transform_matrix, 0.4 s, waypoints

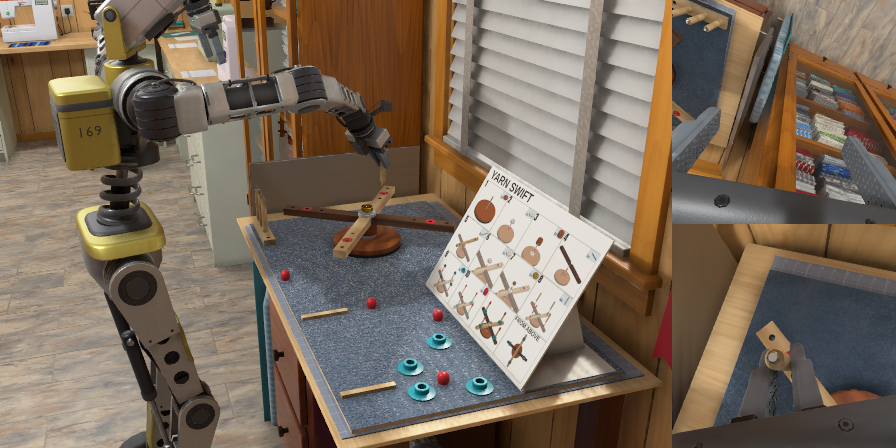R 657 8 178, 53 20 -82, 34 -94 0, 13. L 324 340 437, 26 0 -97, 0 100 0, 110. Base. Camera -227 -1614 778, 38 84 -39, 90 -43 -2
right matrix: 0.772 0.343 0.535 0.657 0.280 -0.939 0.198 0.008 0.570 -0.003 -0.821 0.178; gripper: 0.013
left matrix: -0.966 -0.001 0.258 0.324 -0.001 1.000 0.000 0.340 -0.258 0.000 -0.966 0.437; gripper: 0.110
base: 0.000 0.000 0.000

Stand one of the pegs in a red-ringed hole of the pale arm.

right matrix: 0.764 0.356 0.538 0.665 0.293 -0.935 0.202 0.010 0.575 0.003 -0.818 0.167; gripper: 0.000
left matrix: -0.966 -0.001 0.258 0.324 -0.001 1.000 0.000 0.340 -0.258 -0.001 -0.966 0.437
